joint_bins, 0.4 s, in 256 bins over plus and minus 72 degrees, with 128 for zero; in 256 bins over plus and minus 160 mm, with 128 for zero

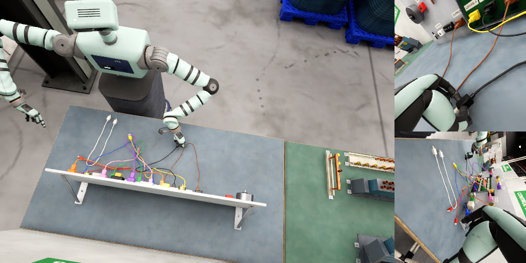R joints 62 110 -77 119 148 -28 -95, 435 -370 173, 50 -9 -86, 17 98 0, 60, tips 13 -10 103, 13 88 104, 5 37 63. L joints 8 71 -34 127 46 -99 148, 374 385 3, 15 -9 -98, -53 -85 0, 2, tips 15 -29 91, 15 -49 91, 5 -37 53. Torso joints 237. Base. Camera 760 481 1290, -36 0 -93, -15 99 6

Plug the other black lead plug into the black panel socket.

129 131 130 131 129 124 129 108 128 141 118 128 114 119 128 128 128 120 131 135 132 117 142 109 0 128 128 128 128 128 128 128 128 128 127 128 128 128
